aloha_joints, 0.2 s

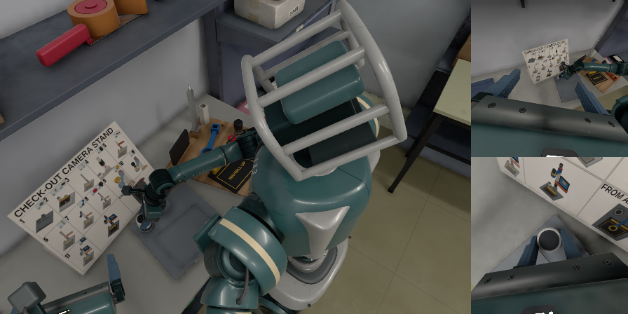R joints 50 -11 -73 63 -143 64 15, 467 200 75, 27 38 -88, 81 -58 0, 43. L joints 121 127 -55 122 -50 91 -20, 209 432 538, 80 -34 -50, -46 -88 -14, 110. Torso joints 482. Base. Camera -97 400 1039, 39 -49 -78, -79 -62 -1
[2.103, 2.212, -0.963, 2.135, -0.879, 1.587, -0.346, 1.00, 0.866, -0.191, -1.271, 1.108, -2.494, 1.120, 0.257, 0.39, 0.482, 0.000, 0.000, 0.000]

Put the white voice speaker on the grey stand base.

[2.105, 2.215, -0.966, 2.138, -0.879, 1.586, -0.348, 1.00, 0.886, -0.182, -1.309, 1.095, -2.461, 1.093, 0.270, 0.34, 0.483, 0.000, 0.000, 0.000]
